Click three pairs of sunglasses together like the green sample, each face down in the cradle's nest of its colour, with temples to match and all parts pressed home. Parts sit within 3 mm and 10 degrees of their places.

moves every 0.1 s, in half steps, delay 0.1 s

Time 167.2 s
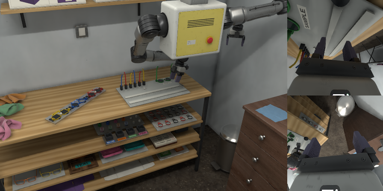C531 R666668710500600500596500474094e706585652 L555724677472594480552497415050e489668663

B500500437
B500500444
B500500457
B500500475
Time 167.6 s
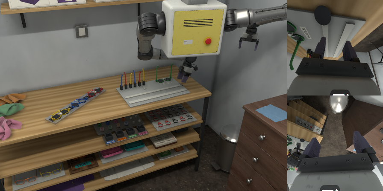C531 R682668690500600500590500457094e711585626 L568724677469594485537497407050e500668676

hold
hold
hold
hold
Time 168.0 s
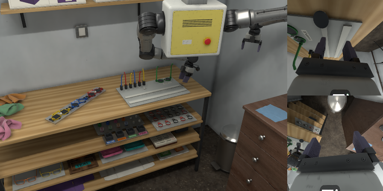C531 R683668687500600500589500455094e712585620 L569724677469594486534497406050e503668679

hold
L500502504499502502500
L502506512497506503500
L504510521494514504500
L506516531491520505500
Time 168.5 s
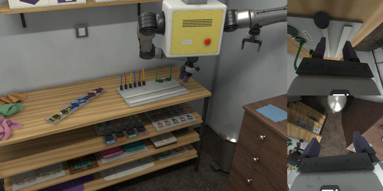C531 R684668687500600500589500455094e712585620 L569725678467593485532496405050e504668679

L507520540488524508500
L507524544485526509500
L504522541488524508500
L499516532491520507500
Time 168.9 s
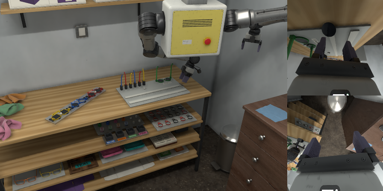C531 R684668687500600500589500455094e712585620 L570729686460590483517489402050e511665681

L495510517494514504500
L494506508496508500500
L497504503
hold
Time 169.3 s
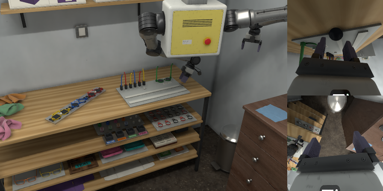C531 R684668687500600500589500455094e712585620 L570731691456588483506484401050e515663682

hold
hold
hold
L500502500503494503500
L499506497505486504500
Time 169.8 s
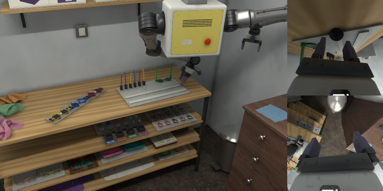C531 R684668687500600500589500455094e712585620 L570731691456588483506484401050e515663682

L500510496507480505500
L501514494507476505500
L499516493507476505500
L496520494507478503500
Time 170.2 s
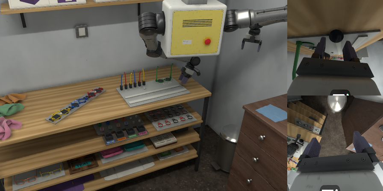C531 R684668687500600500589500455094e712585620 L570733690455587481520489403050e516665680

L492522494506486502500
L489522495
L493514497
hold
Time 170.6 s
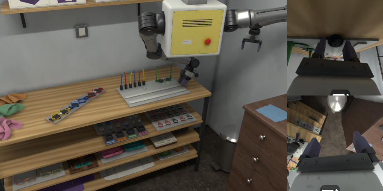C531 R684668687500600500589500455094e712585620 L568738689455587479530493405050e516667678

hold
L498500499500500500495
hold
hold
hold
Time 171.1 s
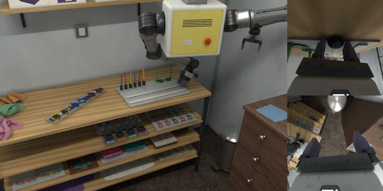C531 R684668687500600500589500455094e712585620 L568738689456587479530493405050e515668678

L500502500500500500495
hold
L500502500500500500495
hold
